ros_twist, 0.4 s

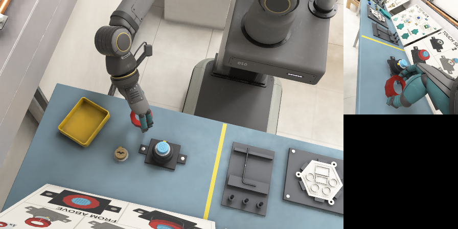R 447 -272 61, 0 0 -100, 78 62 0, 49, tips 13 7 105, 18 69 105, 3 69 105. Base. Camera 815 -124 929, -41 -8 -91, -24 97 2

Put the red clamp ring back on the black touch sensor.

twist: {linear: {x: 0.105, y: 0.114, z: 0.039}, angular: {x: -0.02, y: 0.01, z: 1.36}}
gripper: {position: 0.035}
thumb: {thumb_x: 0.004, thumb_y: 0.032, thumb_z: -0.009}
index: {index_x: -0.001, index_y: -0.020, index_z: -0.005}
middle: {middle_x: -0.001, middle_y: -0.010, middle_z: -0.002}
cmd_vel: {linear: {x: 0.000, y: 0.000}, angular: {z: 0.000}}
